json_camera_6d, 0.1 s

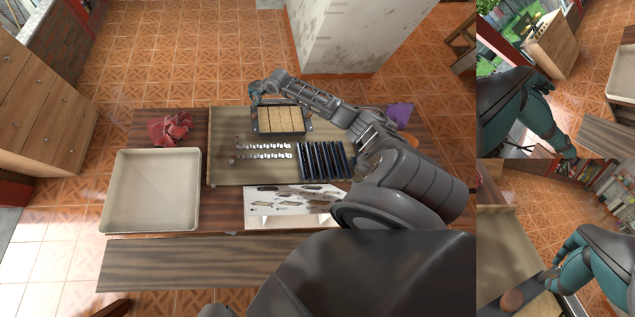R 80 -294 869, 1 38 93, -56 -77 32, 14, tips 14 26 124, 16 67 125, 7 43 73, -10 40 65. L -507 362 217, 0 37 93, 77 60 -24, 96, tips 15 12 123, 21 -106 124, 4 -106 125, -13 -107 122. Base. Head -50 68. Camera 1659, 0 -37 -93
{"right": {"position": [0.080, -0.294, 0.869], "rotation": [-0.830, 0.518, -0.205, -0.557, -0.768, 0.315], "gripper": 0.014, "thumb": [0.014, 0.026, 0.124], "index": [0.016, 0.067, 0.125], "middle": [0.007, 0.043, 0.073], "ring": [-0.010, 0.040, 0.065]}, "left": {"position": [-0.507, 0.362, 0.217], "rotation": [0.643, -0.711, 0.286, 0.766, 0.596, -0.241], "gripper": 0.096, "thumb": [0.015, 0.012, 0.123], "index": [0.021, -0.106, 0.124], "middle": [0.004, -0.106, 0.125], "ring": [-0.013, -0.107, 0.122]}, "base": [0.000, 0.000, 0.000], "head": [-0.874, 1.187]}

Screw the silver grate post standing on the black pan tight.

{"right": {"position": [0.079, -0.295, 0.869], "rotation": [-0.608, 0.735, -0.300, -0.794, -0.564, 0.227], "gripper": 0.014, "thumb": [0.014, 0.025, 0.124], "index": [0.015, 0.068, 0.125], "middle": [0.007, 0.043, 0.074], "ring": [-0.010, 0.041, 0.065]}, "left": {"position": [-0.507, 0.362, 0.216], "rotation": [0.642, -0.710, 0.287, 0.766, 0.596, -0.241], "gripper": 0.096, "thumb": [0.015, 0.012, 0.123], "index": [0.021, -0.106, 0.124], "middle": [0.004, -0.106, 0.125], "ring": [-0.013, -0.107, 0.122]}, "base": [0.000, 0.000, 0.000], "head": [-0.873, 1.187]}
